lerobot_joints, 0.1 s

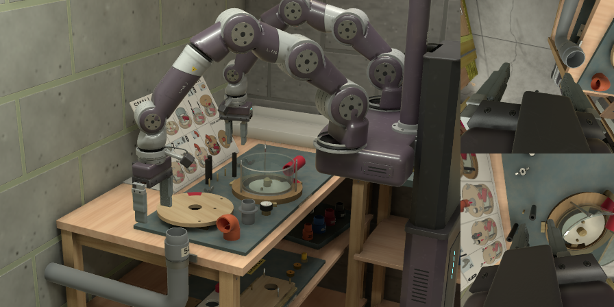R joints -8 45 18 82 -8 36 93, 517 -141 140, 2 -8 -100, -98 -21 0, 35. L joints 43 44 9 87 0 40 -43, 399 503 179, 0 0 -100, 0 -100 0, 94. Torso joints 803. Base. Camera -494 1801 876, 44 -83 -34, -88 -47 0
{"right_j1.pos": -8.3, "right_j2.pos": 44.5, "right_j3.pos": 17.8, "right_j4.pos": 81.6, "right_j5.pos": -8.4, "right_j6.pos": 35.9, "right_j7.pos": 92.7, "right_grip.pos": 38, "left_j1.pos": 43.0, "left_j2.pos": 44.2, "left_j3.pos": 8.8, "left_j4.pos": 86.6, "left_j5.pos": 0.0, "left_j6.pos": 40.4, "left_j7.pos": -43.1, "left_grip.pos": 100, "t1.pos": 803.2, "forward.pos": 0.0, "left.pos": 0.0, "turn_left.pos": 0.0}

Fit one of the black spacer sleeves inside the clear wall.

{"right_j1.pos": -7.3, "right_j2.pos": 48.1, "right_j3.pos": 17.7, "right_j4.pos": 78.6, "right_j5.pos": -10.2, "right_j6.pos": 35.0, "right_j7.pos": 90.8, "right_grip.pos": 38, "left_j1.pos": 43.1, "left_j2.pos": 44.2, "left_j3.pos": 8.9, "left_j4.pos": 86.6, "left_j5.pos": 0.1, "left_j6.pos": 40.4, "left_j7.pos": -43.2, "left_grip.pos": 100, "t1.pos": 803.2, "forward.pos": -0.2, "left.pos": 0.1, "turn_left.pos": 0.0}
